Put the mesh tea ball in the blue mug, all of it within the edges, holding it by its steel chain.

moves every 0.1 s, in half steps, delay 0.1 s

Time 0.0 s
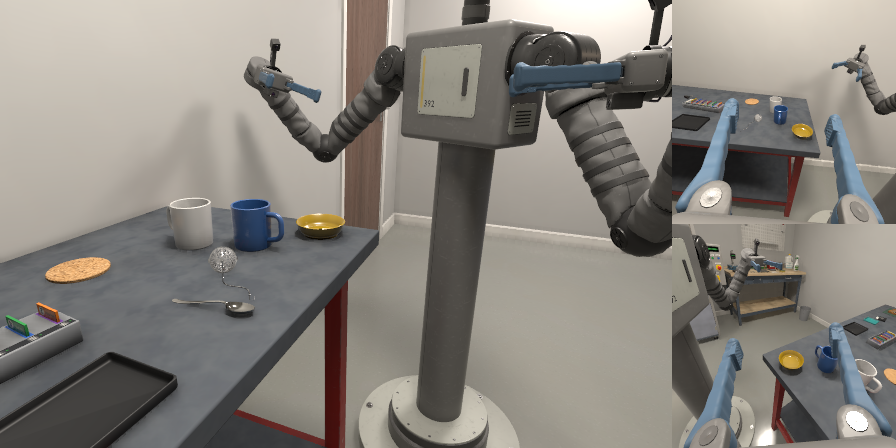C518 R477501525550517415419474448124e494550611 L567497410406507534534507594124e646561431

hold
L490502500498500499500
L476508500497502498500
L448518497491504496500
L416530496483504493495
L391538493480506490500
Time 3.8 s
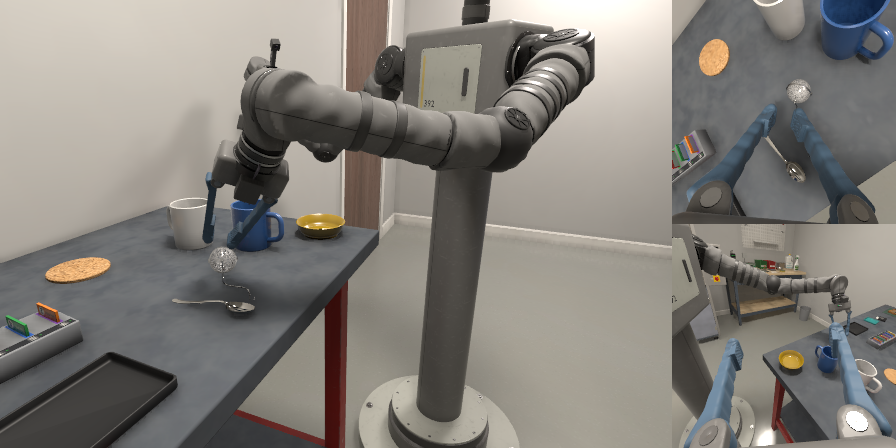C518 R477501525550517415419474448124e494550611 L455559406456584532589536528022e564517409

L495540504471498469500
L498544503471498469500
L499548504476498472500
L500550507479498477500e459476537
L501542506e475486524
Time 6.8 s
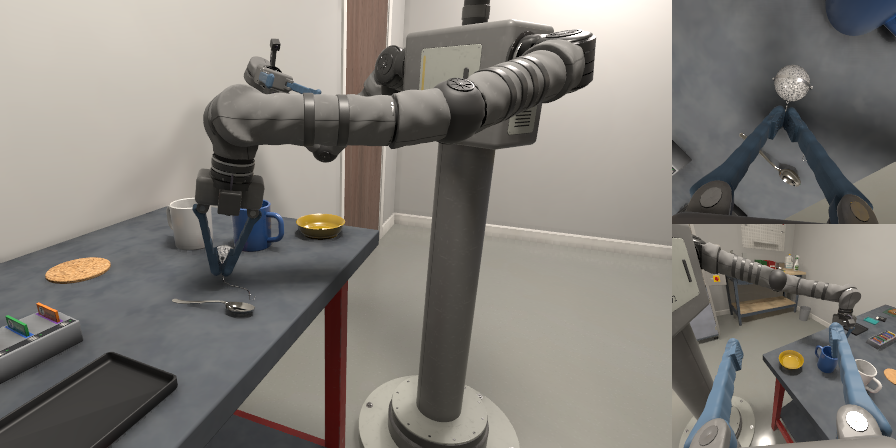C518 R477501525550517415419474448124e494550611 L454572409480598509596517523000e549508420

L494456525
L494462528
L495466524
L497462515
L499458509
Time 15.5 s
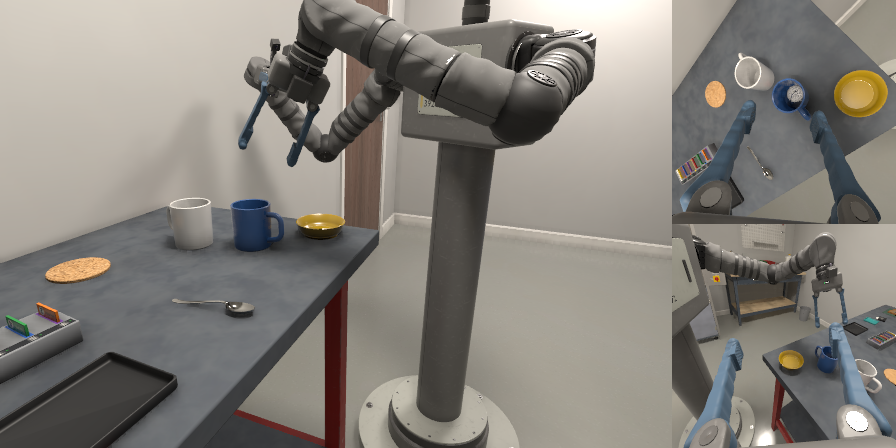C518 R477501525549517415419474448124e494550611 L471528444455587520588538528080e570506401

L503500500
L500500500500500500500
hold
L500500500
hold
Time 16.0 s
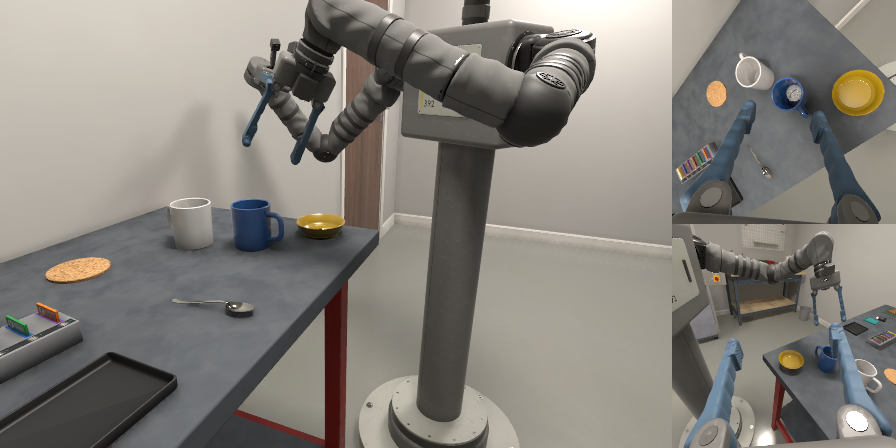C518 R477501525550517415419474448124e494550611 L472528444455587521588539528080e571506400

hold
hold
hold
hold
hold
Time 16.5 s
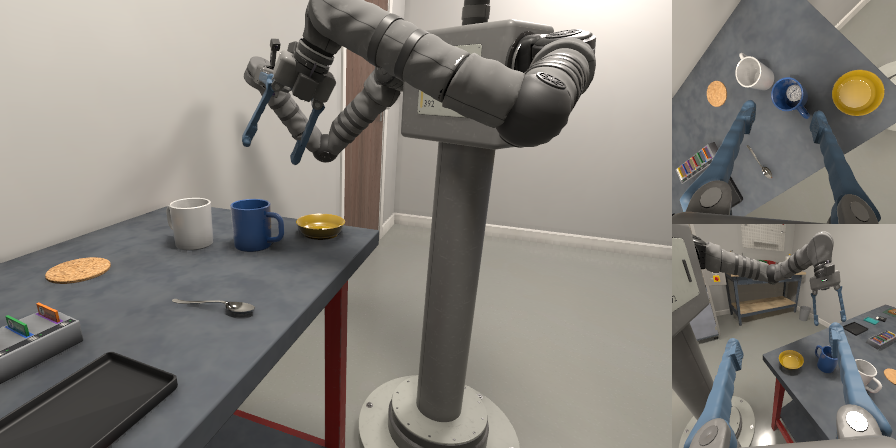C518 R477501525550517415419474448124e494550611 L472528444455587521588539528080e571506400

done
